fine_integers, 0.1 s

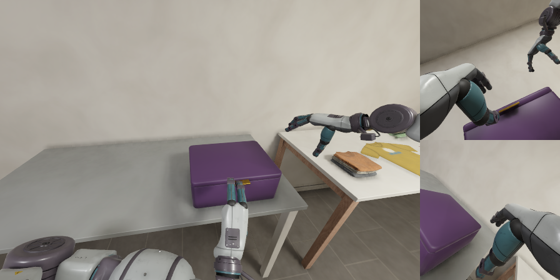R 728 -473 1064, 37 18 -91, 81 41 41, 119, tips 21 -14 152, 30 129 154, 5 130 155. L 555 -139 976, 93 -25 -28, -28 3 -96, 64, tips 21 -16 153, 30 -100 155, 5 -100 154. Base. Head -8 30. Camera 236 -12 1381, 86 -12 -50, -14 -99 0
72758,-47256,106361,15089,24427,5275,11900,2106,-1356,15150,3036,12950,15358,541,13035,15481,55529,-13949,97625,-12877,16132,-12518,6419,2123,-1573,15290,2973,-10022,15474,532,-10042,15422,0,0,0,-1381,5240

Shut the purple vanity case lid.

72775,-47258,106346,15093,24427,5262,11900,2112,-1371,15146,3025,12855,15382,549,13060,15478,55162,-12823,98581,-13015,16446,-12547,7087,2123,-1073,15289,2973,-10522,15474,532,-10442,15422,0,13,1,-1404,5244
